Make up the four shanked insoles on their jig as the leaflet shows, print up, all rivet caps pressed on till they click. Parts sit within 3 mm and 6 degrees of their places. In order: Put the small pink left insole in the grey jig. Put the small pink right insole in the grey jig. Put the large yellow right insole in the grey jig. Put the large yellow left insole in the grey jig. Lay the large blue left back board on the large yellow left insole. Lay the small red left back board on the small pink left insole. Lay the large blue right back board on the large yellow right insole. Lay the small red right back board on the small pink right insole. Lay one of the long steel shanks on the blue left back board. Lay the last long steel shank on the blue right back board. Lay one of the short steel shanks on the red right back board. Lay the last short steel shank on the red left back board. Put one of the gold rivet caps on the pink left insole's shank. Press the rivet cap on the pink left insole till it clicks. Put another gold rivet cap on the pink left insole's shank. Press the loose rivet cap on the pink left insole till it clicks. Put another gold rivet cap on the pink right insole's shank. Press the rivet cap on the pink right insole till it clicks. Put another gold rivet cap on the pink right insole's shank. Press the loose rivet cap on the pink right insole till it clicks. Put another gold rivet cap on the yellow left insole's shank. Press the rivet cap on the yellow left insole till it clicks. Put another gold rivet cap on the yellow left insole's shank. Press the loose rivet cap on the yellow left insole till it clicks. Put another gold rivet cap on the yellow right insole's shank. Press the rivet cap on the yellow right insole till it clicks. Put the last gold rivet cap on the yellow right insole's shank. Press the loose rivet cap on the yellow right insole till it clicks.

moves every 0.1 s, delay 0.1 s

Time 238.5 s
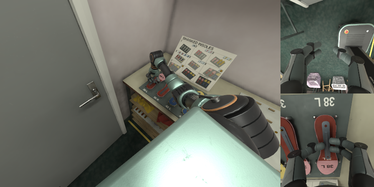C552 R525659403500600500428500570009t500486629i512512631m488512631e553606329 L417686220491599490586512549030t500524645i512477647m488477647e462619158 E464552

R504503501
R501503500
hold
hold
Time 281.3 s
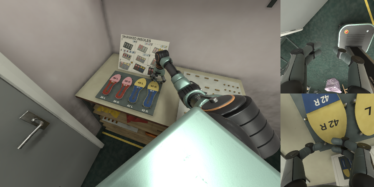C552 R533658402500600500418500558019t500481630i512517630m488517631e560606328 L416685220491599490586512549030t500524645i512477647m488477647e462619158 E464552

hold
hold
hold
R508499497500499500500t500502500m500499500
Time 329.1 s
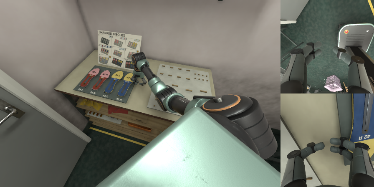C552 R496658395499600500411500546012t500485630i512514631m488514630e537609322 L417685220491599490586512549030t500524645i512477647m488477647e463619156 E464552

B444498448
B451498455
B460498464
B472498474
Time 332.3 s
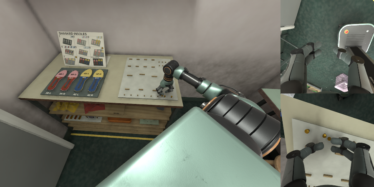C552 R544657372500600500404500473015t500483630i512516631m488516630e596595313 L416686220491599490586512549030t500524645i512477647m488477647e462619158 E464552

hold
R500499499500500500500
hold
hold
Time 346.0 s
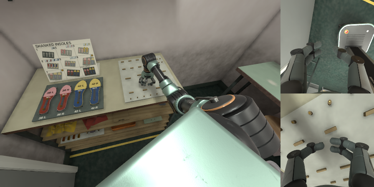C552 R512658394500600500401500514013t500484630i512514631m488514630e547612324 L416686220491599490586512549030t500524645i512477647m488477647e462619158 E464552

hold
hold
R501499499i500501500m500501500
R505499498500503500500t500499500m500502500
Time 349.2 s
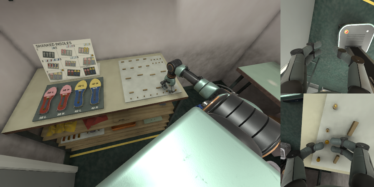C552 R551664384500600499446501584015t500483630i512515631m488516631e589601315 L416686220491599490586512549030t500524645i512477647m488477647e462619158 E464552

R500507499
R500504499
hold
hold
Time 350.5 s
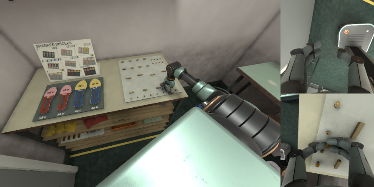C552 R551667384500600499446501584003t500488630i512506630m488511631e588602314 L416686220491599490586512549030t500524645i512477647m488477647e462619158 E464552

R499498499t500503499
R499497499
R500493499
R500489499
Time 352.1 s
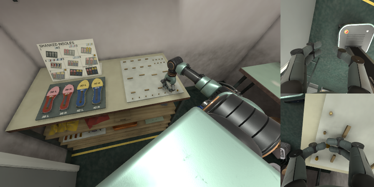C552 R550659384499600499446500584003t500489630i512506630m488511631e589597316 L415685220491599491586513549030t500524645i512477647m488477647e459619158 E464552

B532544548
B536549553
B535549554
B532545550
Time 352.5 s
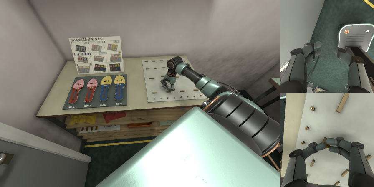C552 R551658384500600499446501584003t500489630i512506630m488511631e593597315 L417686220492599490586512549030t500524645i512477647m488477647e463619157 E464552

B528540544
B521529532
B513518521
hold
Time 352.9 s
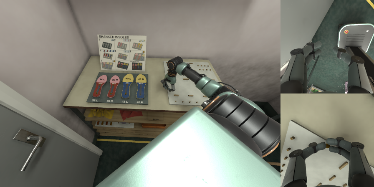C552 R552658384501600499446501584003t500489630i512506630m488511631e594597316 L418686220492599491586512549030t500524645i512477647m488477647e464619158 E464552

hold
hold
hold
hold
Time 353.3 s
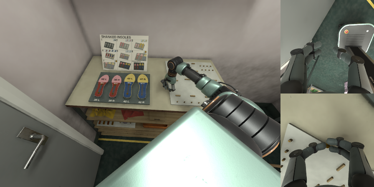C552 R551658384500600499446500584003t500489630i512506630m488511631e590597316 L416685220491599490586512549030t500524645i512477647m488477647e461619158 E464552

hold
hold
hold
hold
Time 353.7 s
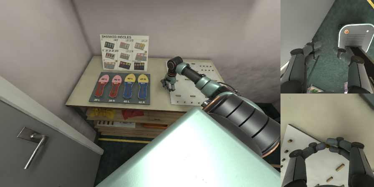C552 R551658384500600499446501584003t500489630i512506630m488511631e592597316 L416686220492599490586512549030t500524645i512477647m488477647e462619158 E464552

R494499501500498500500
R485499503500495500500
R472499506500490500500
R463498508501487500500
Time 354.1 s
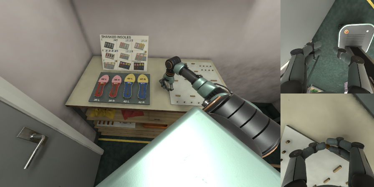C552 R545658386500600499440501580003t500489630i512506630m488511631e585602317 L416686220491599490586512549030t500524645i512477647m488477647e462619158 E464552

R456498510501485500500t500501499m500495497
R454498511501484500500
R454499511500484500500
R454499511500484499500
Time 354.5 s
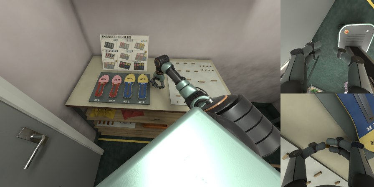C552 R527658391499600499423500564003t500488630i512506630m488511631e563611321 L416686220491599490586512549030t500524645i512477647m488477647e462619158 E464552

R454499511501484499500
R456499510501484500500
R462500508501486500500
R470502506501489500500
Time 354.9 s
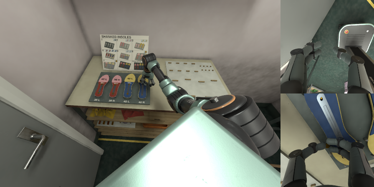C552 R508659395500600499411500545003t500488630i512506630m488511631e543611325 L417686220491599490586512549030t500524645i512477647m488477647e463619158 E464552

R483504503501494500500
R493504502
hold
hold
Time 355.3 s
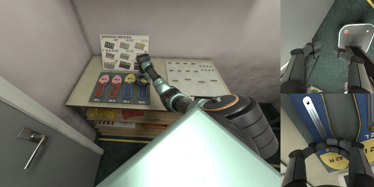C552 R503660397500600500408500540003t500488630i512506630m488511631e538610325 L417686220491599490586512549030t500524645i512477647m488477647e462619158 E464552

hold
hold
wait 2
R500500499500499500500
hold
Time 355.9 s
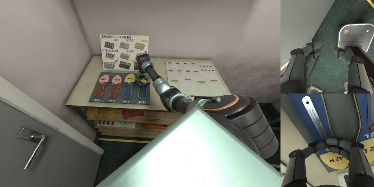C552 R503661397500600500408500540003t500488630i512506630m488511631e538610325 L417686220491599490586512549030t500524645i512477647m488477647e462619158 E464552

R499501499500500501500m500497498
R499502499
R500503498
R500502498
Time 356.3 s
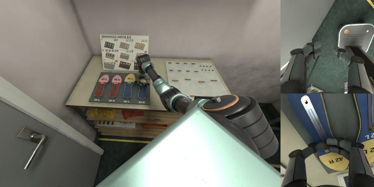C552 R503662396499600500408499540003t500488630i512506630m488511631e538611325 L417686220491599490586512549030t500524645i512477647m488477647e462619158 E464552

R500501499
hold
R500499499
hold
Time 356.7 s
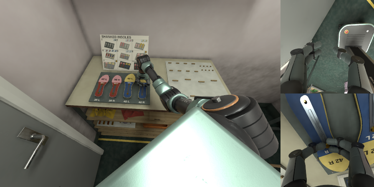C552 R503662397499600500408499540003t500488630i512506630m488511631e538611325 L417686220491599490586512549030t500524645i512477647m488477647e462619158 E464552

hold
hold
hold
hold
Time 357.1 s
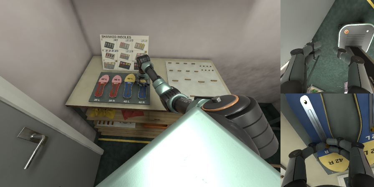C552 R503662396499600500408499540003t500488630i512506630m488511631e538611325 L417686220491599490586512549030t500524645i512477647m488477647e462619158 E464552

hold
hold
hold
Rm500498499
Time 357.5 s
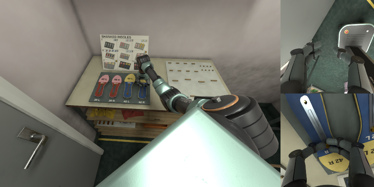C552 R503662396499600500408499540003t500488630i512506630m488511631e538611325 L417686220491599490586512549030t500524645i512477647m488477647e462619158 E464552

Rt500501500m500499500
Rt500499500i500501500m500501500
Rt500497500i500503500m500503500
Rt500496500i500504500m500504500
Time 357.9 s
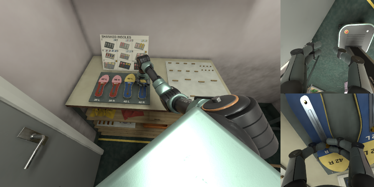C552 R503662396499600500408499540005t500487630i512507630m488512631e538611325 L417686220491599490586512549030t500524645i512477647m488477647e462619158 E464552

Rm500503500
Ri500504500m500501500
Ri500504501
R501497499
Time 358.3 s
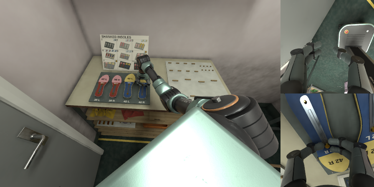C552 R503662396499600500408499540012t500484630i512512630m488514631e538611325 L417686220491599490586512549030t500524645i512477647m488477647e462619158 E464552

R501493499t500501500
R499490500i500501500
R494492505i500501500
R490497508
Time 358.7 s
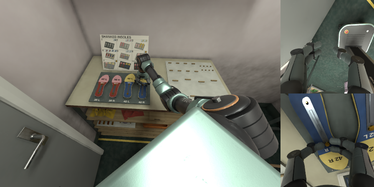C552 R502659397499600500408499540012t500485630i512513631m488514631e537610326 L416686220491599490586512549030t500524645i512477647m488477647e462619158 E464552

R492501505
R497502501
R500503499
R501504499
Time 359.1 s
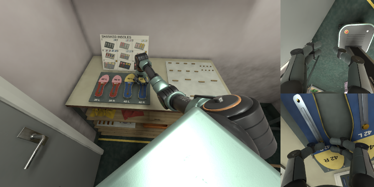C552 R500661399499600500408500540012t500485630i512514631m488514631e535608327 L417686220492599490586512549030t500524645i512477647m488477647e463619158 E464552

R501505499
R501507499
R501508499t500499501
Rt500498502
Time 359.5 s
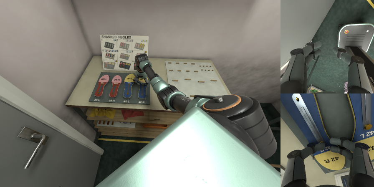C552 R500662400500600500408499540011t500486627i512514631m488514631e534608328 L416686221491599491586512549030t500524645i512477647m488477647e462619159 E464552

R499501499t500498503
R499497500t500497504
R499493500t500497504
R500491499500500500500
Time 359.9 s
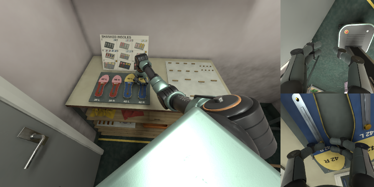C552 R500661399500600500408500540013t500484630i512514631m488514631e534608327 L416686220492599490586512549030t500524645i512477647m488477647e462619158 E464552

R501489498t500500501
R501490498t500501499
R501494499
hold
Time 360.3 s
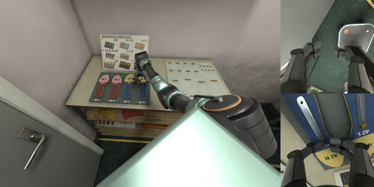C552 R500658399500600500408500540013t500484630i512514631m488514631e535608328 L417686220491599490586512549030t500524645i512477647m488477647e462619158 E464552

hold
hold
B499500495
B498501481
B496502462
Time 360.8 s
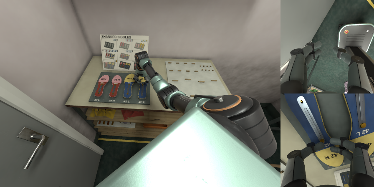C552 R500658399500600500408500540013t500484630i512514631m488514631e536608327 L417686220492599490586512549030t500524645i512477647m488477647e462619158 E464552

B494503447
B492503438
B492503437
B493503441
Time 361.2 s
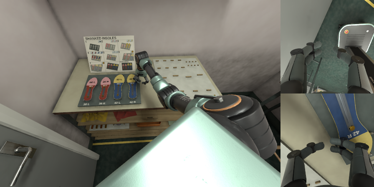C552 R500658399500600500408500540013t500484630i512514631m488514631e537608326 L417686220491599490586512549030t500524645i512477647m488477647e461619158 E464552

B495503452
B497502469
hold
hold
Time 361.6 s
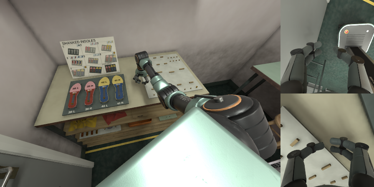C552 R500658399499600500408499540013t500484630i512514631m488514631e534608328 L416686220491599490586512549030t500524645i512477647m488477647e462619159 E464552

hold
hold
hold
R509498499500498500500t500499499i500502500m500501500
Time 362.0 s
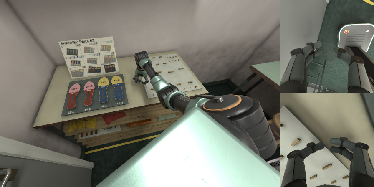C552 R500658399500600500408500540013t500484630i512514631m488514631e535608328 L417686220492599490586512549030t500524645i512477647m488477647e462619158 E464552

R518498499500495500500
R533499498500492500500i500501500
R546499498500489500500
R554499498500487500500
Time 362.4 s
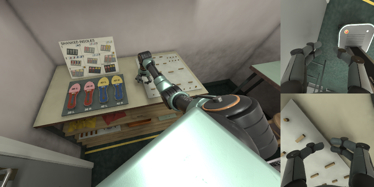C552 R510657399500600500405500532015t500484629i512515631m488515631e546609327 L417686220492599490586512549030t500524645i512477647m488477647e463619158 E464552

R556498498500486500500
R557498498500486500500
R556498498500486500500
R556499497500486500500
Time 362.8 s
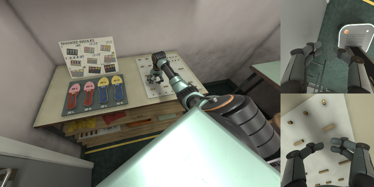C552 R533657398500600500401500512015t500484629i512515631m488515631e566606325 L416686220491599490586512549030t500524645i512477647m488477647e462619158 E464552

R557498497500486500500
R558498498500485500500
R556498498500486500500
R556498498500486500500
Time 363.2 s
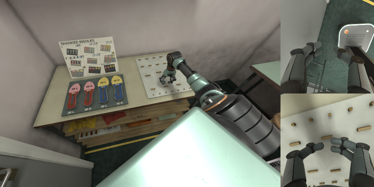C552 R557657398500600500400500491015t500483629i512515631m488515631e585597322 L416686220491599490586512549030t500524645i512477647m488477647e462619158 E464552

R557498497500486500500
R557498497500486500500
R555498497500486500500
R556497498500486500500
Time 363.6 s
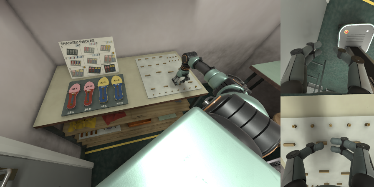C552 R581657397500600500405499470015t500483629i512515631m488515631e597584320 L416686220491599490586512549030t500524645i512477647m488477647e462619158 E464552

R555498498501486500500
R551499498501487499500
R546500497500488499500
R534501498500491500500
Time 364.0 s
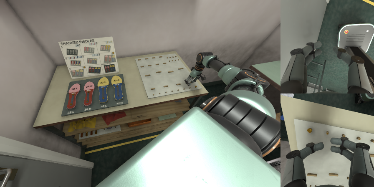C552 R604657397500600500412500452015t500483629i512515631m488515631e601578320 L416686220491599490586512549030t500524645i512477647m488477647e462619158 E464552

R520502498500494500500
R508501499
hold
R500498499
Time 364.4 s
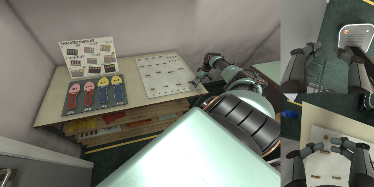C552 R612658396499600500416499446015t500483629i512515631m488515631e600579320 L416686220491599490586512549030t500524645i512477647m488477647e462619158 E464552

hold
hold
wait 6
R500503499
R500507500
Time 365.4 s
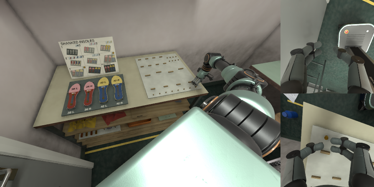C552 R612658396500600500416500446015t500483629i512515631m488515631e600580320 L416686220491599490586512549030t500524645i512477647m488477647e462619158 E464552

R499512500
R500513500500500499500
R500511499
R500506499
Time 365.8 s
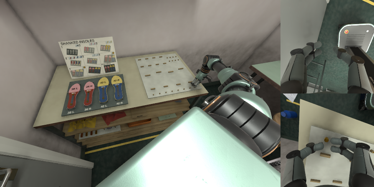C552 R612663397500600500416500446015t500483629i512515631m488515631e596584322 L416686220491599490586512549030t500524645i512477647m488477647e462619158 E464552

R500503499
hold
hold
hold
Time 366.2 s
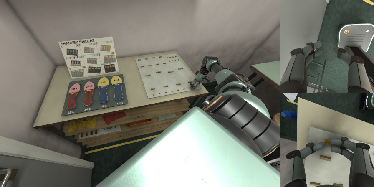C552 R612665397500600500416500446015t500483629i512515631m488515631e595585322 L416686220491599490586512549030t500524645i512477647m488477647e462619158 E464552

Rt500505500i500495500m500495500
hold
Rt500505500i500495500m500495500
Rt500504500i500495500m500495500
Rt500498500i500499500m500495500
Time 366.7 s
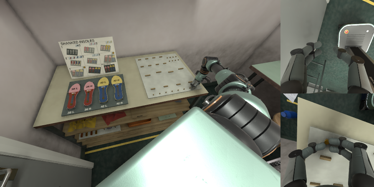C552 R612665397500600500416500446005t500488629i512511631m488510631e595585322 L416686220491599490586512549030t500524645i512477647m488477647e462619158 E464552

Rt500498500m500495500
Rt500501499i500498499m500500499
Rt500503499i500497499m500500499
R500498499
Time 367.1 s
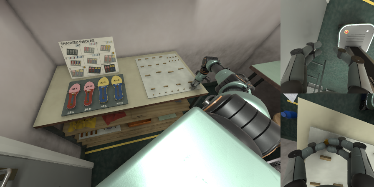C552 R612665397500600500416500446004t500487629i512510631m488506630e595585322 L416686220491599490586512549030t500524645i512477647m488477647e462619158 E464552

R499496498
R499493498
R500488499i500497498
R500485499
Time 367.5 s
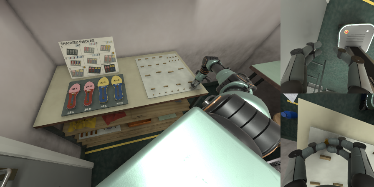C552 R612663397500600500416500446003t500488630i512510631m488507630e597583321 L416686220491599490586512549030t500524645i512477647m488477647e462619158 E464552

R500485499
R500489499
hold
hold
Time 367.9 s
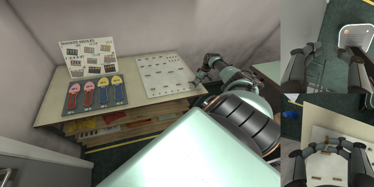C552 R612658397500600500416500446003t500488630i512510631m488507630e599580321 L416686220491599490586512549030t500524645i512477647m488477647e462619158 E464552

hold
R491499497
R481498496
R467498494
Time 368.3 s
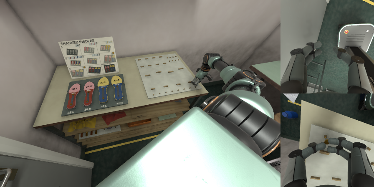C552 R608658396500600500416500446003t500488630i512510631m488507630e600579320 L416686220491599490586512549030t500524645i512477647m488477647e462619158 E464552

R455499491
R447499490
R444498490
R444499490
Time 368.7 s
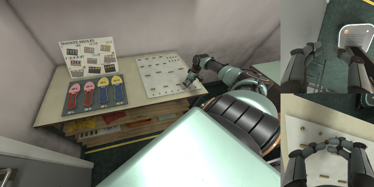C552 R588658393501600500416501446003t500488630i512510631m488507630e602579318 L416686220491599490586512549030t500524645i512477647m488477647e462619158 E464552

R444499490
R444499490
R444499491
R442499490
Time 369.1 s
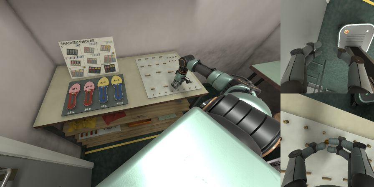C552 R564659389500600500416500446003t500488630i512510631m488507630e596590317 L416686220491599490586512549030t500524645i512477647m488477647e462619158 E464552

R444499490
R443499490
R443499490
R444499490
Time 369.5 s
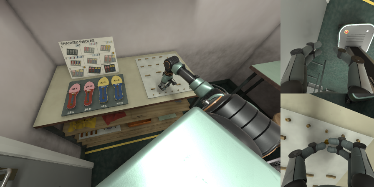C552 R541659386500600500416500446003t500488630i512510631m488507630e581606317 L416686220491599490586512549030t500524645i512477647m488477647e462619158 E464552

R444499490
R444498490
R444499490
R444499490
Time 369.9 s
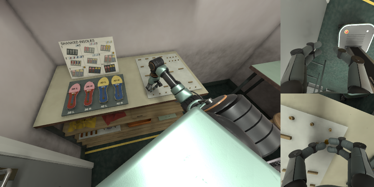C552 R517659382500600500416500446003t500488630i512510631m488507630e558616316 L416686220491599490586512549030t500524645i512477647m488477647e462619158 E464552

R445499490
R444499490
R444499490
R444499490501500500500
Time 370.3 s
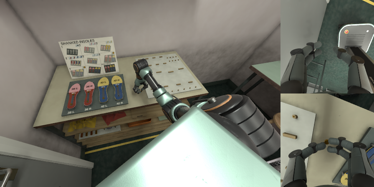C552 R493659378500600499416500446003t500488630i512510631m488507630e535619314 L416686220491599490586512549030t500524645i512477647m488477647e462619158 E464552

R445499490
R445499490
R446499491
R451501491
